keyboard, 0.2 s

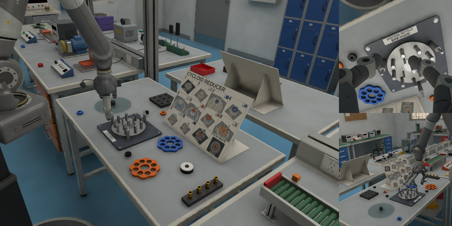R -263 567 1031, -1 100 4, -19 -4 98, 45, tips 0 -35 176, 30 124 157, 0 33 179, -30 122 159. Base. Camera 722, 1 48 87, 100 -2 0

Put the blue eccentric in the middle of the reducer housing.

> a39 w44 q3
